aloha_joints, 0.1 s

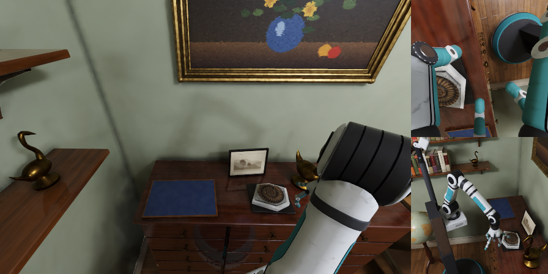R joints 60 18 114 0 49 -156, 295 -413 152, 0 0 -100, -9 100 0, 89, tips 0 -53 147, 111 -36 131, 31 42 147, -31 43 147, -111 -36 131. Torso joints 898. Base. Camera 25 157 813, 79 -26 -56, -31 -95 0
[1.054, 0.307, 1.982, -0.001, 0.852, -2.715, 0.56, 0.000, -0.053, 0.147, 0.111, -0.036, 0.131, 0.031, 0.042, 0.147, -0.031, 0.043, 0.147, -0.111, -0.036, 0.131, 0.898, 0.000, 0.000, 0.000]

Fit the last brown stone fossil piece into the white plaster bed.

done
